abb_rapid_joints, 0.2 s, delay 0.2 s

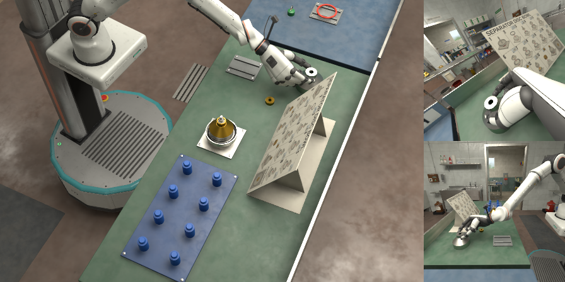R joints -29 46 89 68 -34 35, 840 350 77, 61 57 -55, 68 -73 0, 27, tips 21 34 177, 22 103 178, 9 62 105, -14 57 94, -30 55 85. Torso joints 521. Base. Camera 1323 -981 1671, -32 45 -83, 83 55 -2
MoveAbsJ [-29.1,45.8,89.3,67.8,-34.0,34.9], vmax, fine, tool0;
g_MoveTo 27.5;
Set_thumb [21.2,33.5,177.0];
Set_index [21.8,102.6,177.9];
Set_middle [8.7,61.9,105.0];
Set_ring [-13.9,57.1,93.7];
Set_little [-30.0,55.1,84.6];
Set_torso [520.7];
Set_base [0.0,0.0,0.0];

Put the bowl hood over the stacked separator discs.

g_MoveTo 21.5;
Set_thumb [21.2,36.0,176.0];
Set_index [21.2,94.8,178.0];
Set_middle [8.8,61.4,104.5];
Set_ring [-14.0,57.3,93.9];
Set_little [-29.6,55.1,84.4];
